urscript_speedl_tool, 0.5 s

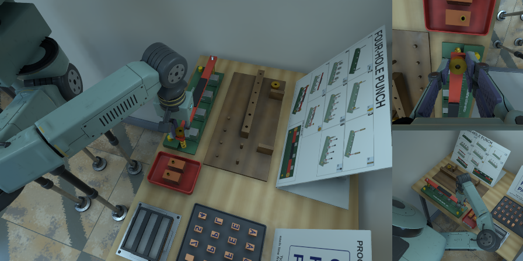R -84 577 358, 0 100 0, -97 0 24, 27. Base. Camera 687, -6 85 52, 100 7 0

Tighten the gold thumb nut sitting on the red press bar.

speedl(in_tool([0.001, 0.000, 0.000, 0.00, 0.00, -0.17]), a=5)
rq_move(175)
set_base([0.000, 0.000, 0.000])
